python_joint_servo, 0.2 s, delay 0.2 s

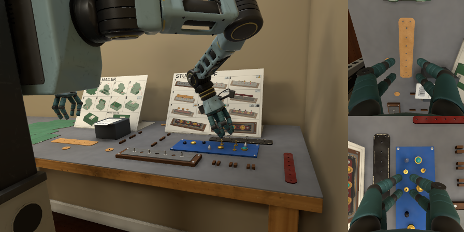R joints 93 57 -121 99 -110 81 52, 454 -383 58, -3 -42 -91, -100 6 0, 13, tips 19 -15 131, 19 15 131, -19 15 131, -19 -15 131. L joints 81 72 -92 122 -98 82 47, 398 272 125, 0 0 -100, 100 -6 0, 43, tips 19 29 131, 19 -29 131, -19 -29 131, -19 30 131. Torso joints 722. Base. Camera -368 -504 293, 91 35 -20, 35 -94 -6
right.servo_j([1.617, 0.988, -2.104, 1.727, -1.925, 1.407, 0.900])
right.gripper.move(0.013)
right.move_thumb(0.019, -0.015, 0.131)
right.move_index(0.019, 0.015, 0.131)
right.move_middle(-0.019, 0.015, 0.131)
right.move_ring(-0.019, -0.015, 0.131)
left.servo_j([1.415, 1.252, -1.612, 2.125, -1.716, 1.429, 0.826])
left.gripper.move(0.043)
left.move_thumb(0.019, 0.029, 0.131)
left.move_index(0.019, -0.029, 0.131)
left.move_middle(-0.019, -0.029, 0.131)
left.move_ring(-0.019, 0.030, 0.131)
torso.move(0.722)
base.move(0.000, 0.000, 0.000)

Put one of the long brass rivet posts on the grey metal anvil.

right.servo_j([1.606, 0.984, -2.106, 1.720, -1.935, 1.395, 0.906])
left.servo_j([1.415, 1.251, -1.612, 2.124, -1.716, 1.429, 0.826])
left.move_thumb(0.019, 0.030, 0.131)
left.move_index(0.019, -0.030, 0.131)
left.move_middle(-0.019, -0.030, 0.131)
